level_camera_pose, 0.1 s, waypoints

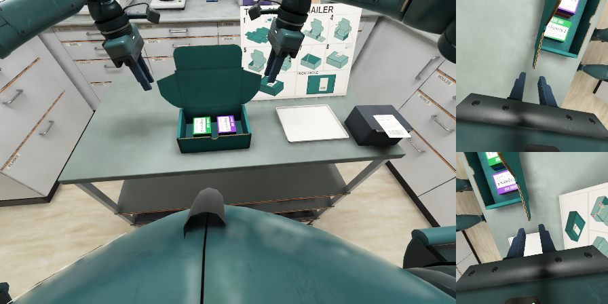R 121 276 497, -17 99 -3, -9 1 100, 28. L -221 276 460, 17 99 2, 11 0 -99, 26. Base. Head -5 52. Camera 1321, 0 79 62, 100 0 0
R530569374483599497491501600028 L445569365517599502511500401026 B500500500 E500500

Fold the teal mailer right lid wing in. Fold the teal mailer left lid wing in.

R525569373484599498492501600028 L450569365517599502510500401026 E504498
